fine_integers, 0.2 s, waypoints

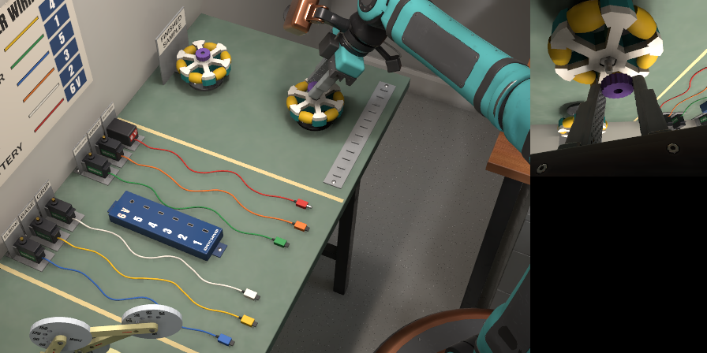R 581 -142 94, 41 34 -85, -64 77 0, 28. Camera -41 738 1164, 41 -47 -78, -78 -63 -2
58051,-14221,9402,-8797,24519,2536,2832

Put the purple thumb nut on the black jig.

58301,-14787,9210,-8791,24534,2468,95
